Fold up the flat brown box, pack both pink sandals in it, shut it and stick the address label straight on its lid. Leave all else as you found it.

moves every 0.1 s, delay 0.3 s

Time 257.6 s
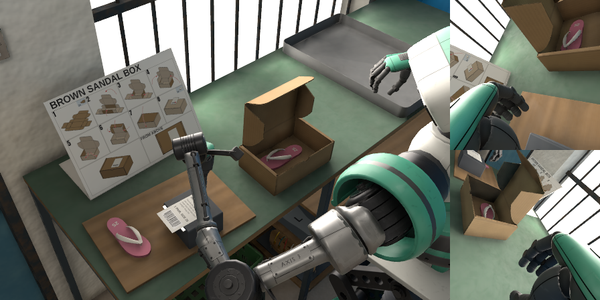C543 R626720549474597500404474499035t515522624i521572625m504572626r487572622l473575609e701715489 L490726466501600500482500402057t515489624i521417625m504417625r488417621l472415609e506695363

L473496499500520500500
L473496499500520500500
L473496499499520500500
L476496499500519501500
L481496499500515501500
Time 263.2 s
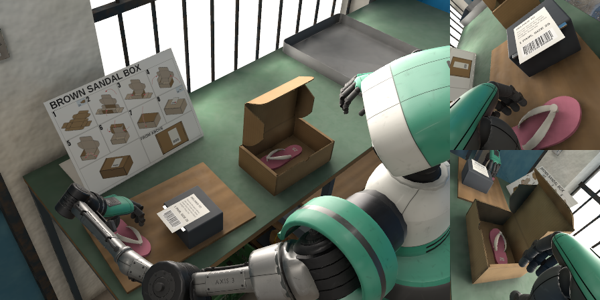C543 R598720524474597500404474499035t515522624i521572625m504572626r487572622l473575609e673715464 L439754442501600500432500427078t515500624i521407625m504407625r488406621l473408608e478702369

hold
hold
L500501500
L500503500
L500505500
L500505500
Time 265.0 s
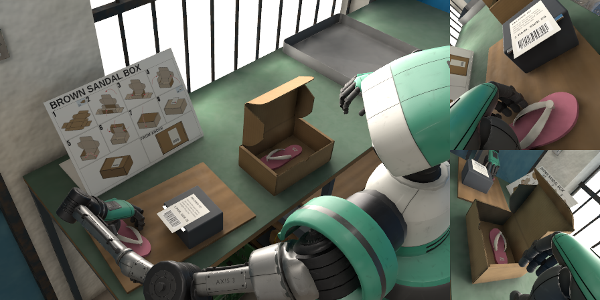C543 R598720524474597500404474499035t515522624i521572625m504572626r487572622l473575609e673715464 L438756442501600500432500427069t515496624i521412625m504410625r488411621l474416611e478702369

Lt500496500i500505500m500505500r500505500l499497498
Lt500495500i500505500m500505500r500505500l499497498
Lt500495500i500505500m500505500r500505500l499492498
Lt500496500i500505500m500505500r500505500
Lt500501500i500499500m500505500r500505500
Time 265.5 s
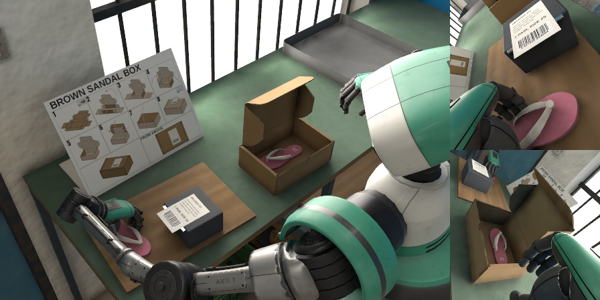C543 R598720524474597500404474499035t515522624i521572625m504572626r487572622l473575609e673715464 L438756442501600500432500427055t515490624i521421625m504418625r488418621l474418611e478702369

Lt500501500i500499500m500505500r500505500
Lm500505500r500505500
Lm500505500r500505500
Lt500497500i500501500m500500499r500502500
Lt500489499i500504499m500500499
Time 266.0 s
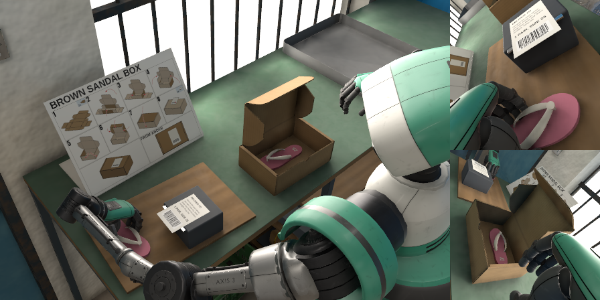C543 R598720524474597500404474499035t515522624i521572625m504572626r487572622l473575609e673715464 L438756442500600500432500427049t515488624i521423625m504424625r488425622l472410609e478702369

Lt501483498i500507499m500502499r500501500
Lt501483498i500507499m500504499
Lt500484498i500509499m500506499r500503499
Lm500507499
hold
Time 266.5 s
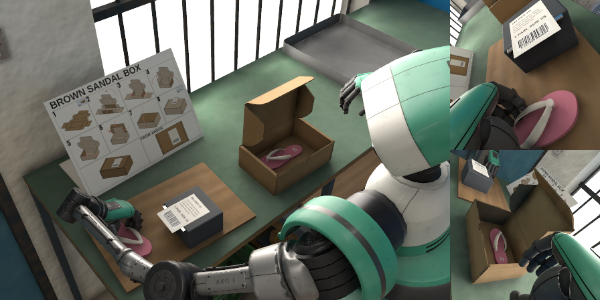C543 R598720524474597500404474499035t515522624i521572625m504572626r487572622l473575609e673715464 L438756442500600500432500427045t515486624i521424625m504426625r488428622l472410609e478702369

Lt500484498m500506499
L500496500
L500487500
L500472500
L500456500
L500445500
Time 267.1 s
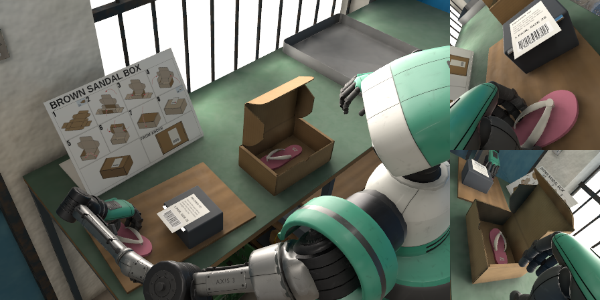C543 R598720524474597500404474499035t515522624i521572625m504572626r487572622l473575609e673715464 L438755442500600500432500427044t516485625i521425625m504427625r488429621l472410609e478702369

L500441500
L500447500500500500500
L500459500
L500474500t499483497r500501500
L500488500
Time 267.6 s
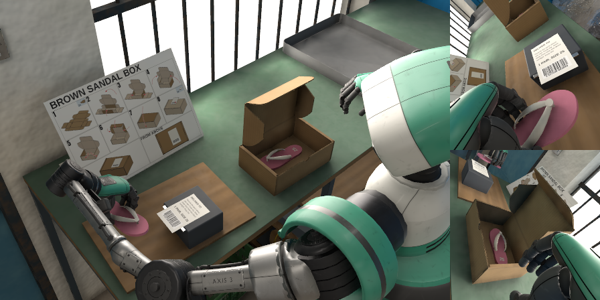C543 R598720524474596500404474499035t515522624i521572625m504572626r487572622l473575609e673715464 L438729441500600500432500427044t515485625i521425625m504427625r488429621l472410609e474695367

hold
hold
hold
hold
L500499500 B500498500
B500492500
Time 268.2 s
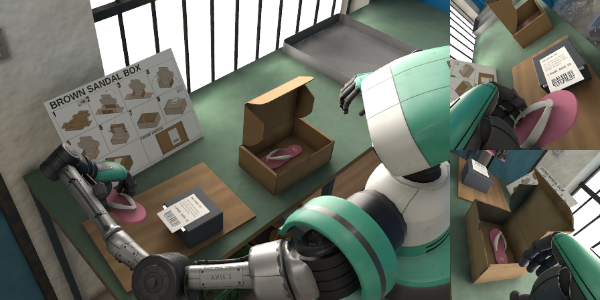C543 R598720524474597500404474499035t515522624i521572625m504572626r487572622l473575609e673715464 L438722442500600500431500427044t515485624i521425625m504426626r487429621l472410609e474692368

B500487500
B500488499
B500492499
B499490499
B499487500
B500489500
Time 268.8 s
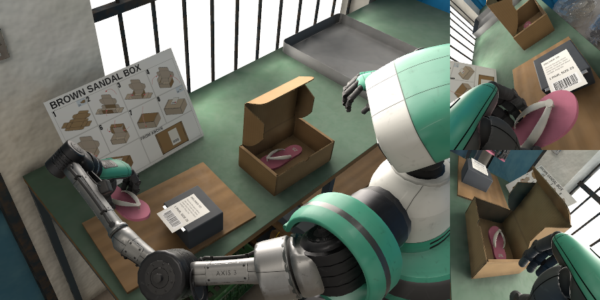C543 R602720527474596500404474499035t515522624i521572625m504572626r487572622l473575609e677715467 L442722445500600500431500427044t515485624i521425625m504426626r487429621l472410609e477692371

B500492500
B500490499
B500487500
B500490500
hold
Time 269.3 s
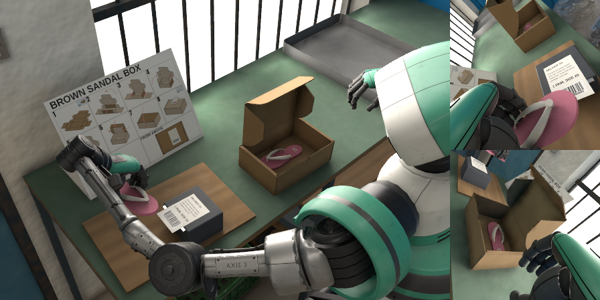C543 R605720530474596500404474499035t515522624i521572625m504572626r487572622l473575609e680715470 L446722448500600500431500427044t515485624i521425625m504426626r487429621l472410609e480692374

hold
hold
hold
hold
hold
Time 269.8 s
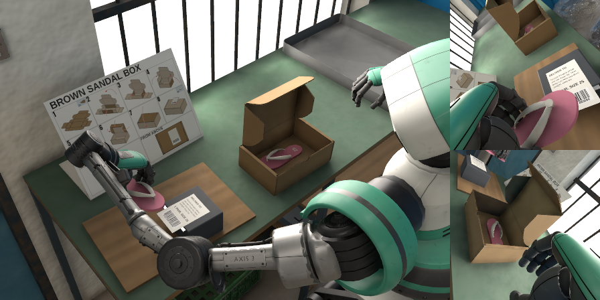C543 R608720532474596500404474499035t515522624i521572625m504572626r487572622l473575609e683715472 L449722450500600500431500427044t515485624i521425625m504426626r487429621l472410609e483692376

hold
hold
hold
L514501504500492500500
L529502509500484501500
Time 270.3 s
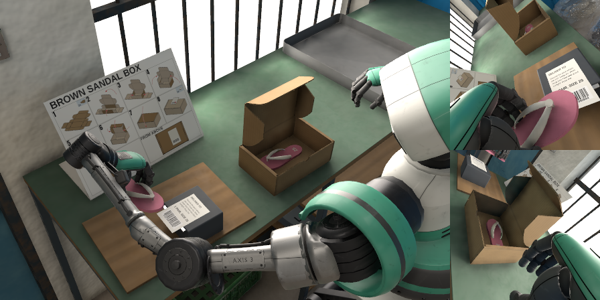C543 R608720532474596500404474499035t515522624i521572625m504572626r487572622l473575609e683715472 L448722450500600500431500427044t515485624i521425625m504426626r487429621l472410609e483692376

L538502510500481501500
L539501510501480500500
L538502510501480500500
L538503511501480500500
L538503511501481500500
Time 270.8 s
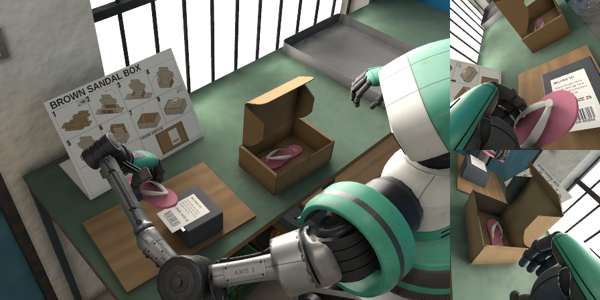C543 R608720532474596500404474499035t515522624i521572625m504572626r487572622l473575609e683715472 L460723453499600499447499415044t515485624i521425625m504426626r487429621l472410609e485699365

L538502511501481500500
L538502510500480500500
L538502510500480499500
L538503511501480499500
L538502511501480500500
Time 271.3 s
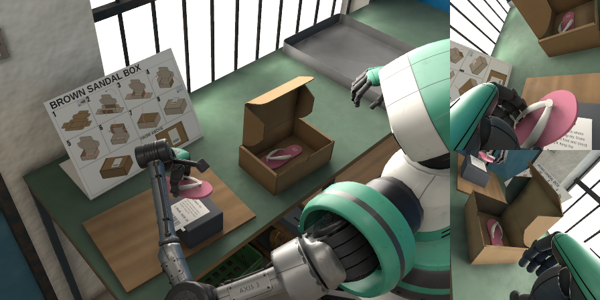C543 R608720532474597500404474499035t515522624i521572625m504572626r487572622l473575609e683715472 L477724457499600500476500403044t515485624i521425625m504426626r487429621l472410609e488702358

L539503511500481500500
L538502511500481500500
L540502512500480500500
L542502513501480501500
L546503516502482501500
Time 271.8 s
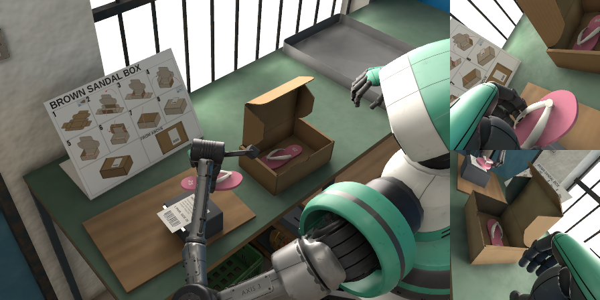C543 R608720532474597500403474499035t515522624i521572625m504572626r487572622l473575609e683715472 L499726463500600500514500401044t515485624i521425625m504426626r487429621l472410609e491708361

L550503520502484501500
L552503524503487501500
L551503526503489502500e523511550
L549503529503491502500t501484498m501507498e525507550
L547502532502493502500e528503550
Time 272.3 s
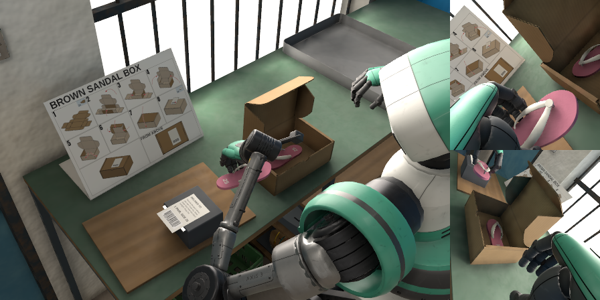C543 R608720532474597500403474499035t515522624i521572625m504572626r487572622l473575609e683715472 L521727470499600502544502410044t515485624i521425625m504426626r487429621l472410609e499717381

L545502534502495501500e530501547
L543501536502496502500
L537503540502496502500
L530503543503496501500
L518503538503497501500e518485529
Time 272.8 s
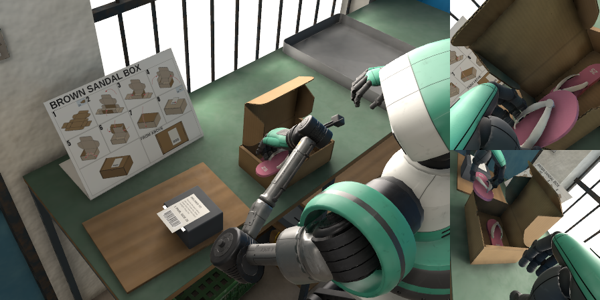C543 R608720532474597500403474499035t515522624i521572625m504572626r487572622l473575609e683715472 L546728486496600506556507417044t515485625i521425625m505427626r487429621l472410609e514719405

L508503529502498501500e506482521
L501501516501499500500e499487512
L499501505
hold
hold
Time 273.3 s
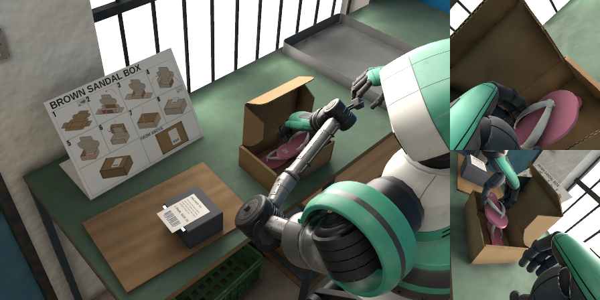C543 R608720532474597500404474499035t515522624i521572625m504572626r487572622l473575609e683715472 L557730504493599508561511421044t515485625i521425625m505427626r488429621l472410609e522712419

L497513503495500495500e497494502
L494526507489499491500e494488505
L492533508487499490500e492485507
L494533507490500492500e492488506
L496533504494500495500e496497501
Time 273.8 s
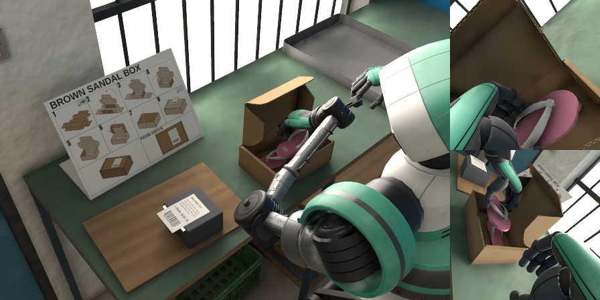C543 R608720532474596500404474499035t515522624i521572625m504572626r487572622l473575609e683715472 L556734505498600503561504421044t515485625i521425625m505427626r488429621l472410609e521710420

L498532501e501505497
L500527499e502508495
L500519499
L499511499
hold
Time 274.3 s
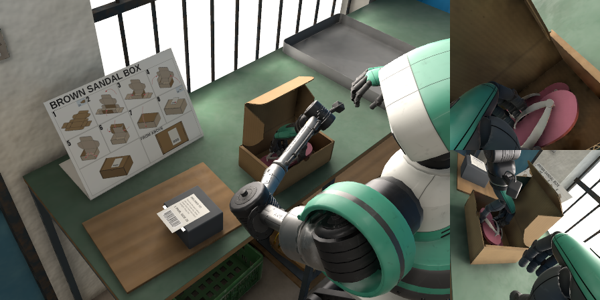C543 R608720532474597500404474499035t515522624i521572625m504572626r487572622l473575609e683715472 L555751507507599490561488422044t515485625i521425625m505427626r488429621l472410609e520709420

Lt501483497i499509499m500507498r500502500
hold
L500500500500500500500
hold
hold
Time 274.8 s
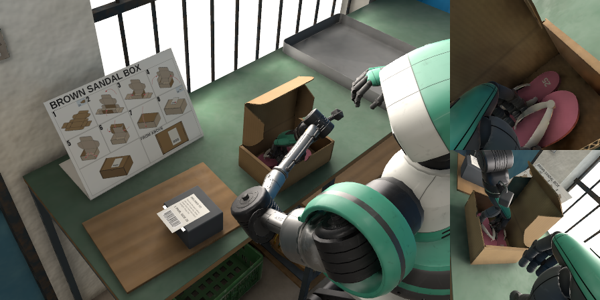C543 R608720532474596500404474499035t515522624i521572625m504572626r487572622l473575609e683715472 L555754507507599491561489422042t515485624i520426625m505428625r488430621l472410609e520710420

hold
L500500500500500500500
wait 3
Rt500499500r500501500 Lt500484497m500506498
Rt500494500i500506500m500506500r500506500l500506500 Lt500492499i500504499m500503499r500501500
Rt500488500i500512500m500512500r500512500l500510500 Lt500501500i500499500m500499500r500499500
Rt500489500l500508500 Ll500499500
Rr500506500l500504500 Lt500501500i500498500m500498500r500498500l500498499
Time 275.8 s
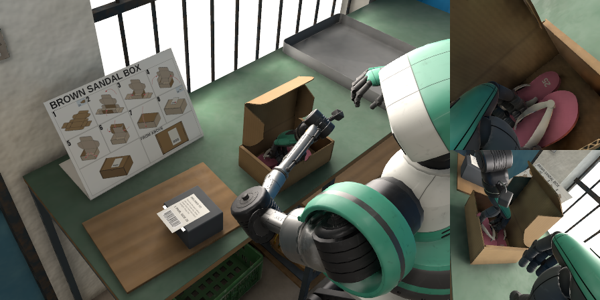C543 R608720532474596500404474499038t515520624i521573625m504573626r487574622l473576609e683715472 L555754507506599492561490422043t515485624i520426625m504428625r487430621l472410609e520710420

Rl500503500 Lt500501500i500498500m500497500r500497500l500497499
Lt500503500i500497500m500496500r500496500l500496498
Lt500505500i500494500m500490500r500489500l499494498
Lt500503500m500490500l500496499
Lt499500500i501497500m500492500l500498499
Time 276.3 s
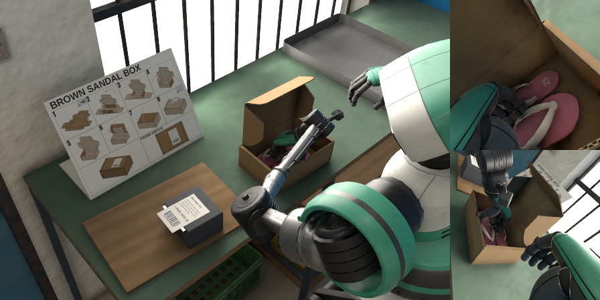C543 R608720532474596500404474499060t515509624i521584625m504584626r487585622l473586609e683715472 L555754507506599492561490422049t515488624i520423625m504424625r487427621l473408608e520710420

Lt500499500i501499500m500497500l500501501
Lt500499500m500501500l500503501
Ll500504502
hold
Lm500501500
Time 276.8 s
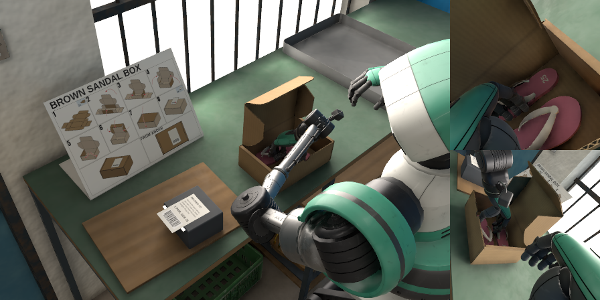C543 R608720532474596500404474499060t515509624i521584625m504584626r487585622l473587609e683715472 L555754507506599492561490422058t515490624i521418625m504415625r487417621l473408608e520710420

Ll500503500
Ll500505500
R492505511499497503500 L499487501499500499500
R481512527499492507500 L498467502499501499500l500501500
R472518540498489509500 L499454499499505499500
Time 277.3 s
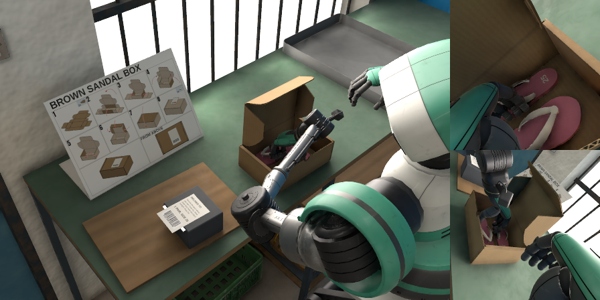C543 R608720532474596500404474499060t515509624i521584625m504584626r487585622l473587609e683715472 L555754507506599492561490422057t515490624i521418625m504417625r487417621l473412609e520710420

R469520545498488510500 L503454492499511499500
R469520546498488511500 L506461485498516499500
R469520545499489512500 L508467482499518499500e484489495
R470519539499490510500 L508469483499517500500e485488497
R471517531500492508500 L506467487500514500500e485481500
